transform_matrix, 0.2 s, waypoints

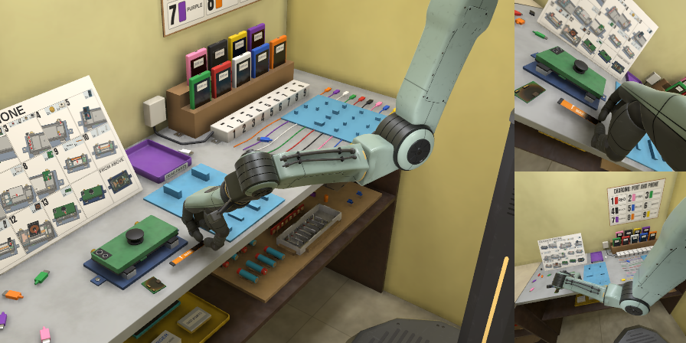R 432 406 17, 5 -1 -100, 99 -16 5, 0, tips 22 42 129, 25 68 131, 8 52 78, -13 50 70. Camera -282 1248 874, 48 -70 -52, -82 -57 1
matrix: 0.162 0.986 0.046 0.432 0.987 -0.162 -0.007 0.406 0.001 0.046 -0.999 0.017; gripper: 0.000; thumb: 0.022 0.042 0.129; index: 0.025 0.068 0.131; middle: 0.008 0.052 0.078; ring: -0.013 0.050 0.070

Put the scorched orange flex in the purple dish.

matrix: 0.162 0.986 0.046 0.432 0.987 -0.162 -0.007 0.406 0.000 0.047 -0.999 0.020; thumb: 0.023 0.048 0.126; index: 0.026 0.062 0.128; middle: 0.008 0.053 0.076; ring: -0.013 0.050 0.068
